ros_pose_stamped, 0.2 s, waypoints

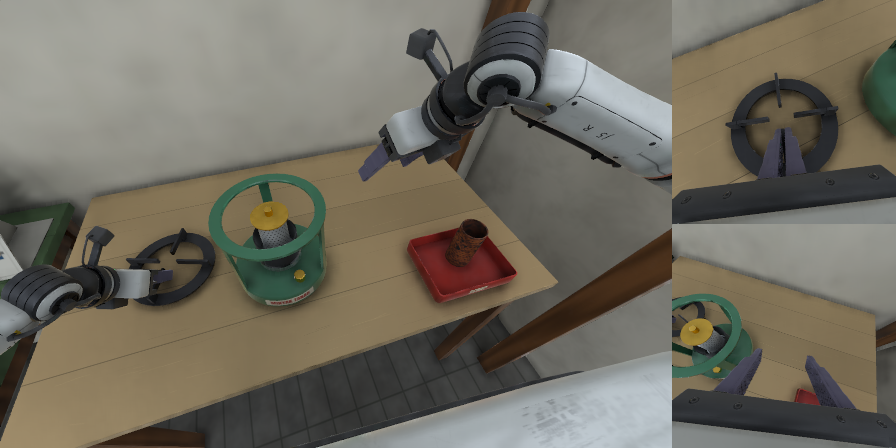R 520 -197 270, 53 15 -84, 26 -96 0, 80. L 541 306 22, 55 -13 -82, -25 -97 -1, 5. Base. Head -13 50. Camera 145 -17 585, 63 -14 -77, -22 -98 0
right_pose: {position: {x: 0.5196, y: -0.1969, z: 0.2700}, orientation: {x: -0.950, y: -0.128, z: -0.284, w: 0.039}}
right_gripper: {position: 0.0800}
left_pose: {position: {x: 0.5415, y: 0.3064, z: 0.0221}, orientation: {x: 0.948, y: -0.119, z: 0.294, w: 0.033}}
left_gripper: {position: 0.0055}
base: {forward: 0.0000, left: 0.0000, turn_left: 0.000}
head: {pan: -0.223, tilt: 0.873}

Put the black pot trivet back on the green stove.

right_pose: {position: {x: 0.5196, y: -0.1969, z: 0.2700}, orientation: {x: -0.949, y: -0.128, z: -0.285, w: 0.040}}
left_pose: {position: {x: 0.5414, y: 0.3063, z: 0.0222}, orientation: {x: 0.948, y: -0.119, z: 0.294, w: 0.033}}
left_gripper: {position: 0.0003}
base: {forward: 0.0001, left: 0.0000, turn_left: 0.000}
head: {pan: -0.221, tilt: 0.871}
